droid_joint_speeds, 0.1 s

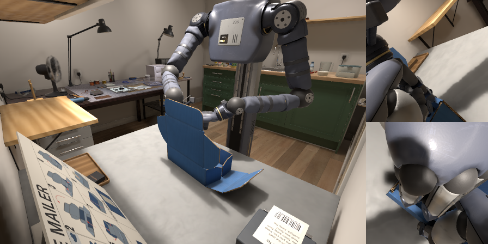R joints 41 5 -66 68 47 -75 -38, 463 24 37, 1 -41 -91, -2 91 -41, 0, tips 16 39 122, 16 60 124, 6 45 63, -10 43 56, -22 42 51. L joints -13 20 -27 110 32 -29 -26, 405 36 84, 34 -28 -90, -64 63 -44, 0, tips 22 -45 80, 17 -50 125, 6 -43 74, -10 -40 66, -22 -39 60. Torso joints 843. Base. Camera 931 528 440, -64 -66 -39, -72 69 0

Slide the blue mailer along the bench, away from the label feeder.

[0.00, 0.01, 0.00, 0.02, -0.01, 0.00, 0.01, 1.00, 0.000, 0.000, 0.000, 0.000, 0.000, 0.000, 0.000, 0.000, 0.000, 0.000, 0.000, 0.000, 0.000, 0.000, 0.000, -0.05, 0.00, 0.08, 0.22, -0.08, -0.19, 0.08, 1.00, 0.000, 0.000, 0.000, 0.000, 0.000, 0.000, 0.000, 0.000, 0.000, 0.000, 0.000, 0.000, 0.000, 0.000, 0.000, 0.001, 0.000, 0.000, 0.00]
